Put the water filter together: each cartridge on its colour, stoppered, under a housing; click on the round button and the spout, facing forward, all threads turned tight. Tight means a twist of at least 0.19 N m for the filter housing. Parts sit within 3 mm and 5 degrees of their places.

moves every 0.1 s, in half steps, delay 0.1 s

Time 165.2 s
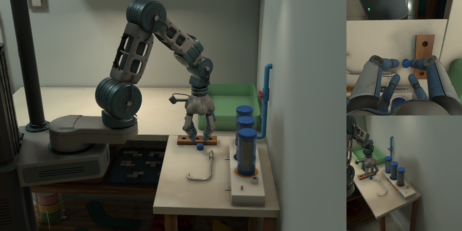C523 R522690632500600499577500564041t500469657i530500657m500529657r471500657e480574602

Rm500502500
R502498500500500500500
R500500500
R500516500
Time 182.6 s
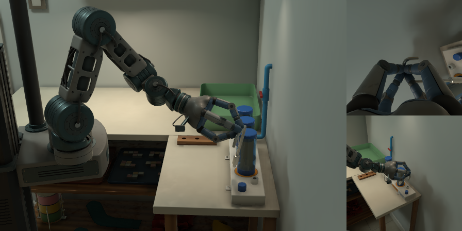C523 R544643543587528459522551583003t500489653i511500654m500511654r489500654e447572562

R525492520465496480500
R528496526467496482500
R530500528469498484500e553570553
R523508523477500487500e530566534
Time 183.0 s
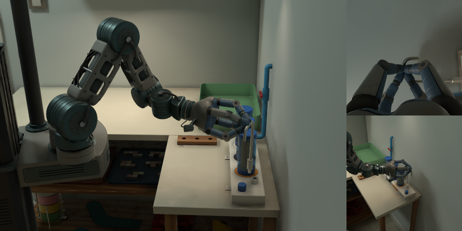C523 R550642548591507458527567569003t500489653i511500654m500511654r489500654e461583575

R511516509e511548515
R500516502
hold
R500504500
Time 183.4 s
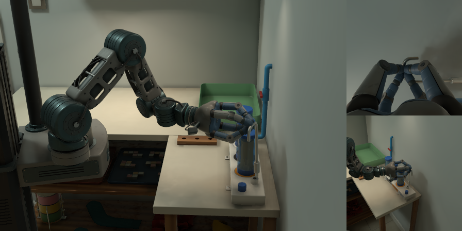C523 R552644550591500458530570564003t500489653i511500654m500511654r489500654e465592579

hold
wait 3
R498500500
R494500504
R494502504
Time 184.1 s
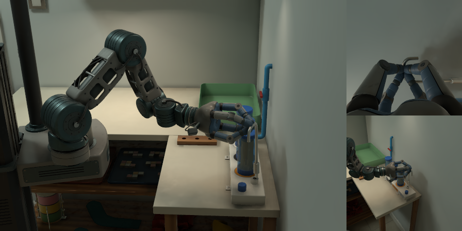C523 R552644550591500458530570564003t500489653i510500654m500511654r489500654e465593580

R496508502e496512502
R498512500e498516502
R498512502e496516502
R498510502
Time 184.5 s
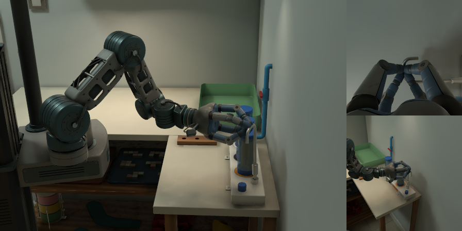C523 R551646550591500458530570564003t500489653i510500654m500511654r489500654e464594580

R500510500
R500512500
hold
hold
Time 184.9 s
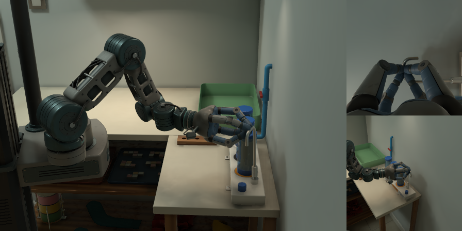C523 R551648551591500458530570564003t500489653i510500653m500511654r489500654e464596581

hold
hold
R500498500504506506500
R502496502509512513500
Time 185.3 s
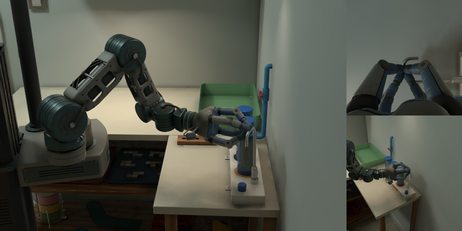C523 R551648551590500457530570564003t500489653i510500653m500511654r489500654e464597581

R502494506511518519500
R502494506513522521500
R500494506515526523500
R501494508515526523500
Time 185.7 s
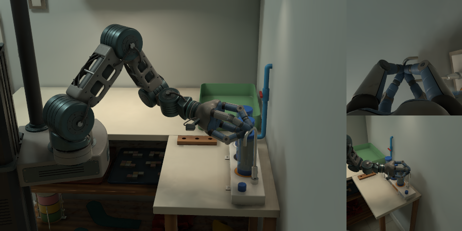C523 R551648551583516446530569566003t500489653i510500654m500511654r489500654e462589580

R501494510517526523500
R499494510519528521500e502486496
R499494510521528519500
R499494510521530519500
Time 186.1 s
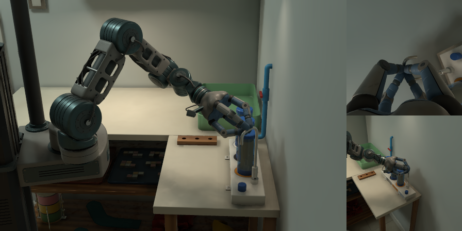C523 R551647553567535434533565568003t500489653i510500654m500511654r489500654e462584579

R499494512521530519500
R499494512523528517500
R499494510525528514500
R501494508525530512500
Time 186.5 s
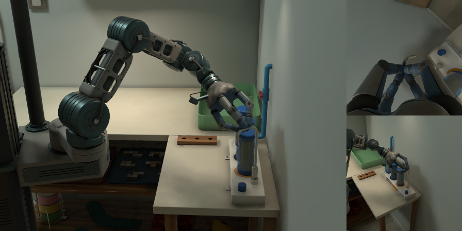C523 R550646555547553429540559570003t500489653i510500653m500511654r489500654e468583581

R503496510525530512500
R503496510525528510500
R502496508527528508500e539488508
R502496508527530508500e537482508
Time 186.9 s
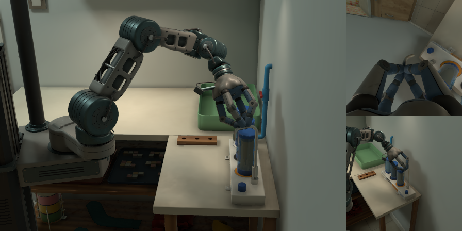C523 R550646557527568432551550570003t500489653i510500653m500511654r489500654e476584583

R503496510527530508500e539484512
R503496508526530506500e535488510
R502496504528528502500e528490502
R502496504528528500500e522492499
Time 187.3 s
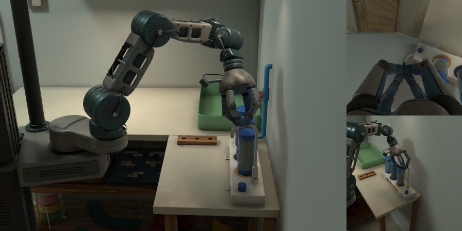C523 R550646559510581443563539567003t500489653i510500653m500511654r489500654e484580585

R502494504524526500500
R502496506520522501500e520496505
R502498504516516501500
R500498502510510499500
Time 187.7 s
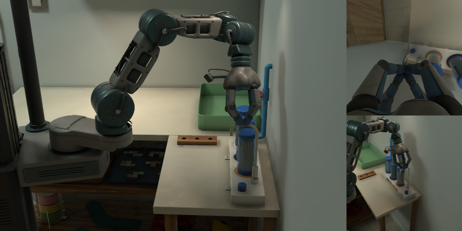C523 R550645560500590456574530560003t500489653i510500653m500511654r489500654e489580586

R500500500504506500500
R502500500502502500500
hold
hold
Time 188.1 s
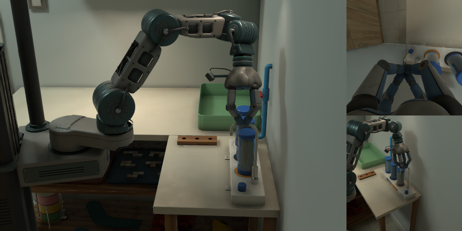C523 R550645560498591459577528558003t500489653i510500653m500511654r489500654e491580586

hold
hold
hold
R500504500
R500508500e492492499
